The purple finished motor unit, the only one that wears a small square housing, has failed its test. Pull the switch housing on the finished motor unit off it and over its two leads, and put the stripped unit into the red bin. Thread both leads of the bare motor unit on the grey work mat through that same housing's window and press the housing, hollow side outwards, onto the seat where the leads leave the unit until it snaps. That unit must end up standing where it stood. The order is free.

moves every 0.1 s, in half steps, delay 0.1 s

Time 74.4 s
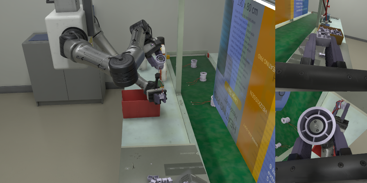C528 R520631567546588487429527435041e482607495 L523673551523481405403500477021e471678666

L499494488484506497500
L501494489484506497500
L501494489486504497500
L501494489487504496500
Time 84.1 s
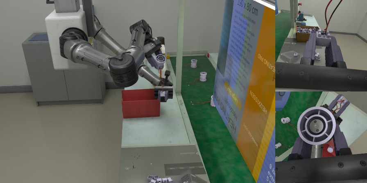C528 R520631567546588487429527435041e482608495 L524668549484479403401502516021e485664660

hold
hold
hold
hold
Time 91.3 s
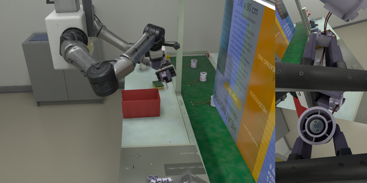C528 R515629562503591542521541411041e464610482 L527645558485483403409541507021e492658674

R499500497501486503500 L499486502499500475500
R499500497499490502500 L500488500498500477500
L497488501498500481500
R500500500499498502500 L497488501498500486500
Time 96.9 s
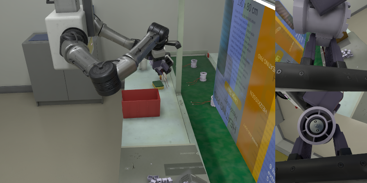C528 R515628562494590543530543415041e466610483 L523637560485489402424565504021e497651679

L484480497497504501500
L484482497
L484482497
R508512497
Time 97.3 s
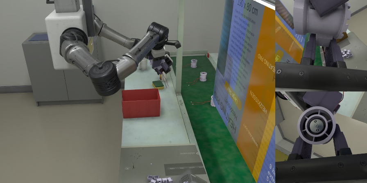C528 R514627562494590543531543415041e466610483 L523636560485489402423564504021e497651680

hold
hold
hold
hold
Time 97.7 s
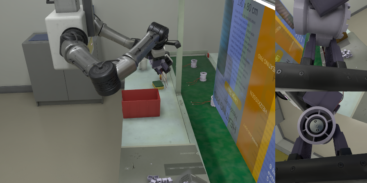C528 R514627562493590543531543415041e466610483 L523636560486489402423564504021e497651680

hold
L488488497
L491490496
L493494496
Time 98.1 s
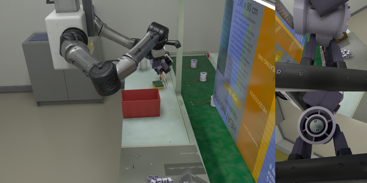C528 R514627562493590543531543415041e466610483 L523636560485489402423564504021e497651680

L495496497
L499498497
L501500498
L503504499
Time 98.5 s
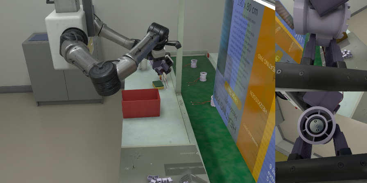C528 R515628562494590543530542415041e466610483 L523637560484488402424564505021e496652679

L503506499
L503504499
hold
hold
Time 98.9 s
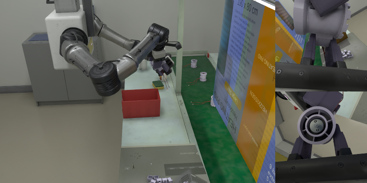C528 R515629561495591542530542414041e466610483 L524637559484488402424564505021e496653677

hold
hold
hold
L504502502
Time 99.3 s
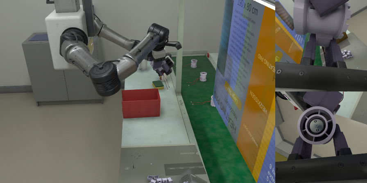C528 R515629561495591542530542414041e466610483 L524637559484488402424565505021e496653677

L504504500
hold
hold
L504504502
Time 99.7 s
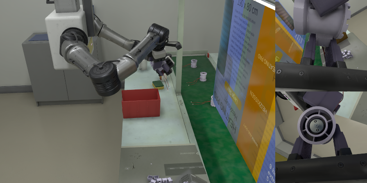C528 R516629561495591542529541414041e466610483 L524638559483487402424565505021e496653677

hold
hold
L502502501
L502500501501500498510
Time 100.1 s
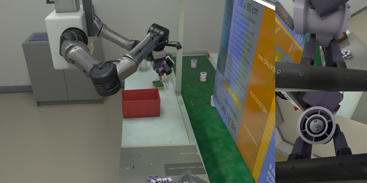C528 R516629561495591542529541414041e466610483 L524638559483487402424565505021e496653677

L502500501501500498508
hold
hold
L499500502
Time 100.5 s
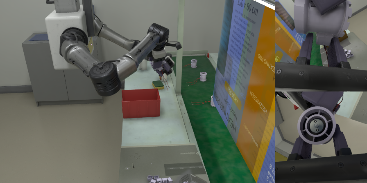C528 R515629561494591542530542414041e466610483 L524638560483488402424565505031e496653677

L500500509
L502502519
L506504529
L506504534
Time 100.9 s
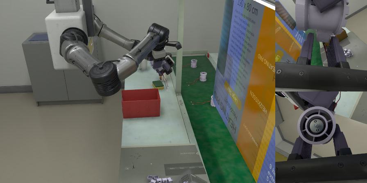C528 R515629561494591542530542414041e466610483 L525638562483488402424565505029e496653679

L506504538
L507504539
L505504527
L502502510
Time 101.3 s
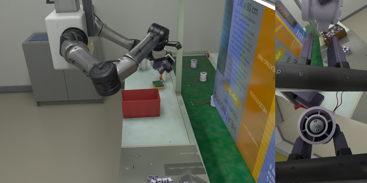C528 R515629561495591542530542414041e466610483 L526639570483488402424565505029e495654686

hold
hold
hold
hold
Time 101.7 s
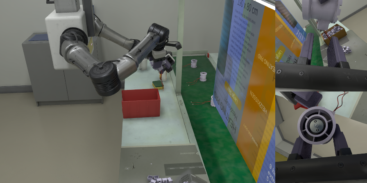C528 R515629561495591542530542414041e466610483 L526639571483488402424565505029e495654687

hold
hold
hold
hold
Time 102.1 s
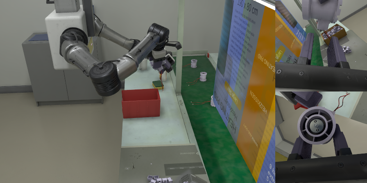C528 R515629561495591542530542414041e466610483 L526639570483488402424565505029e495654687

hold
hold
hold
hold
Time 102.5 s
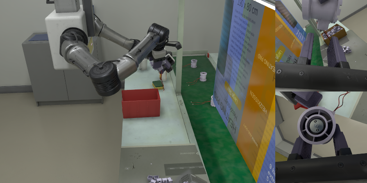C528 R515629561495591542530542414041e466610483 L526639570483488402424565505029e495654687

hold
hold
hold
hold
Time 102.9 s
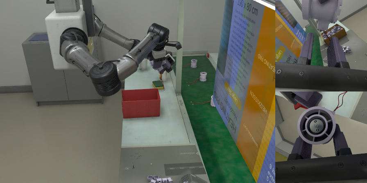C528 R515629561495591542530542414041e466610483 L526639570483488402424565505029e495654687

R507532481496516489500 L498502530
R516566463490534480500 L497502561
R516582454487540476500 L493504577e487502572
R516580454486540475500 L494502575e486500569
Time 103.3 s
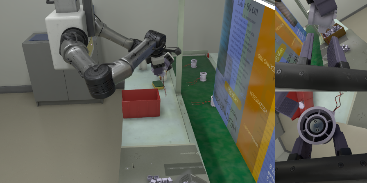C528 R517638557509592538519535409041e461611481 L526639579483488402424565505029e494655692

R519578452486542473500 L498502572e481502566
R518578453488540474500 L496504572e478504563
R517578452487540476500 L495504573
R516578450487540476500 L495502573
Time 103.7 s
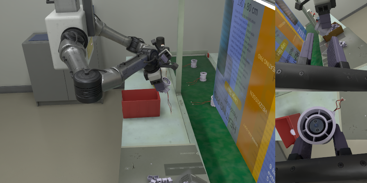C528 R521654546535591522497525403041e450613476 L525640594483488402424565505029e490655707

R516576450486540475500 L497500565
R517576448485538477500 L497502556
R519576447484536479500 L498502539
R520576445482534482500 L499500524
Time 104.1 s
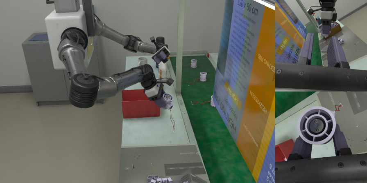C528 R525671536553585501473518405041e446617476 L524641608483488402424565505029e485656718

R520578441480532486500 L499500511
R521578439481530489500e516532512
R520578441481528489500e520532514
R520576441479528488500
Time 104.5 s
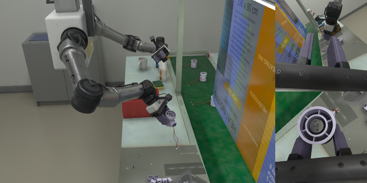C528 R529687524559578477454509412041e448624477 L524640610483488402424565505029e483656720

R518578444480528490500
R516576450482526491500
R512572461485522490500
R509568473487516494500
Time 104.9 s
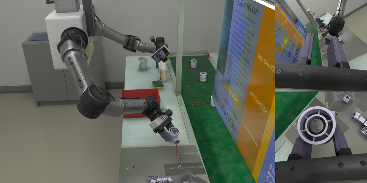C528 R532704512558569456438502422041e452633482 L524640610483488402424565505029e483656720

R504564493491512496500
R500562509495508497500
R495558524
R492554530
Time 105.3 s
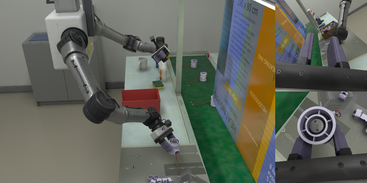C528 R533717512557564448432500426041e456643487 L524640610483488402424565505029e483656720

R490550533
R492548534
R492544534
R492540530
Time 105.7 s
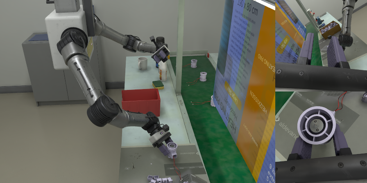C528 R531728519557564448432500426041e458651493 L524640610483488402424565505029e483656720

R493534523
R496528518
R498522513
R498518508
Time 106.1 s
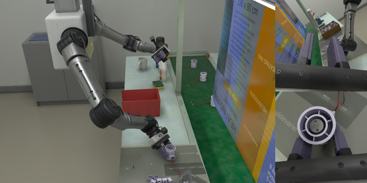C528 R530735523557564448432500426041e460656498 L524640610483488402424565505029e483656720

hold
R498504499
hold
hold
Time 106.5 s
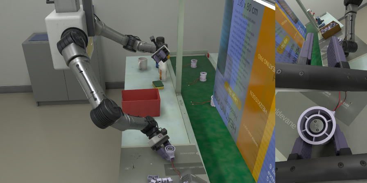C528 R530737524557564448432500426041e460658499 L524640610483488402424565505029e483656720

R500502500500500500531
hold
hold
hold
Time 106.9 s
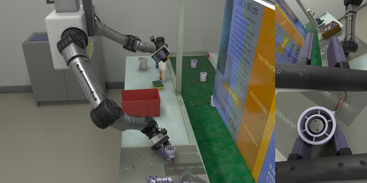C528 R530737524557564448432500426043e460658500 L524640610483488402424565505029e483656720

R500500500
hold
hold
hold
